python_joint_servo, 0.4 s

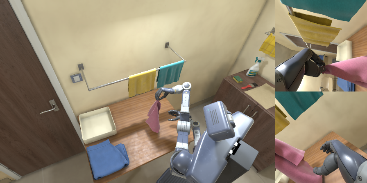R joints 80 -46 -31 123 56 -54 -10, 431 -197 951, 74 60 -30, 63 -78 0, 67, tips 15 5 125, 21 88 125, 4 88 125, -13 89 122, -28 90 109. L joints -60 83 9 31 -88 -109 28, 515 -99 1192, 11 73 -67, -90 -21 -38, 1, tips 16 -37 125, 22 -52 126, 4 -53 126, -12 -47 122, -28 -49 109. Torso joints 598. Base. Camera 9 609 2159, 50 -48 -72, -69 -72 0
right.servo_j([1.390, -0.794, -0.549, 2.149, 0.978, -0.936, -0.168])
right.gripper.move(0.067)
right.move_thumb(0.015, 0.005, 0.125)
right.move_index(0.021, 0.088, 0.125)
right.move_middle(0.004, 0.088, 0.125)
right.move_ring(-0.013, 0.089, 0.122)
right.move_little(-0.028, 0.090, 0.109)
left.servo_j([-1.044, 1.444, 0.152, 0.544, -1.528, -1.902, 0.495])
left.gripper.move(0.001)
left.move_thumb(0.016, -0.037, 0.125)
left.move_index(0.022, -0.052, 0.126)
left.move_middle(0.004, -0.053, 0.126)
left.move_ring(-0.012, -0.047, 0.122)
left.move_little(-0.028, -0.049, 0.109)
torso.move(0.598)
base.move(0.000, 0.000, 0.000)

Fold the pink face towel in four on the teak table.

right.servo_j([1.385, -0.839, -0.507, 2.114, 1.137, -0.919, -0.267])
right.move_thumb(0.015, 0.006, 0.124)
right.move_little(-0.027, 0.090, 0.109)
left.servo_j([-1.041, 1.508, 0.146, 0.450, -1.533, -1.918, 0.512])
left.gripper.move(0.000)
left.move_thumb(0.020, -0.076, 0.103)
left.move_index(0.018, -0.028, 0.114)
left.move_middle(0.004, -0.043, 0.120)
